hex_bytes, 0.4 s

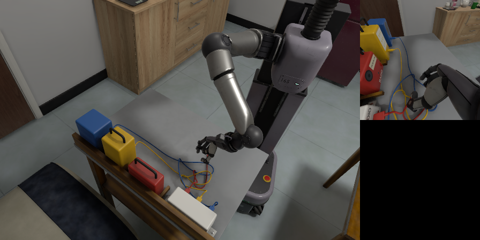R 114 691 470, -57 73 -39, -25 29 92, 21, tips 13 15 91, 14 60 92, 6 37 62, -8 34 56. Base. Camera 788, 5 73 68, 100 -7 0

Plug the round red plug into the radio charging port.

7B69B16D750D830D23CB78008008008067DE7FD800800800800800800800800800
